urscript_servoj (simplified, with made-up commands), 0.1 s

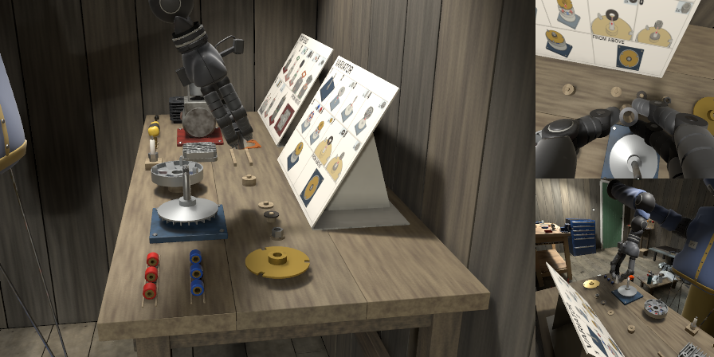R joints 116 28 -104 128 -71 -6 -100, 670 -1 171, 39 14 -91, 35 -94 0, 12, tips 0 -17 176, 15 19 178, -15 17 177. Torso joints 573. Base. Camera 827 -1050 456, -9 94 -34, 100 9 0
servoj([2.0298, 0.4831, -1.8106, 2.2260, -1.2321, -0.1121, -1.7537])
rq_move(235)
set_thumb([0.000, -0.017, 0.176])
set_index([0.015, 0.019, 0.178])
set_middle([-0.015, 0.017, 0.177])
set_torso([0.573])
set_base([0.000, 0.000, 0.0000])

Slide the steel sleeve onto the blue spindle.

servoj([2.0615, 0.5415, -1.8160, 2.3366, -1.2460, -0.1090, -1.6715])
rq_move(254)
set_thumb([0.000, -0.009, 0.173])
set_index([0.015, 0.011, 0.176])
set_middle([-0.015, 0.013, 0.176])
set_base([0.000, 0.000, 0.0002])
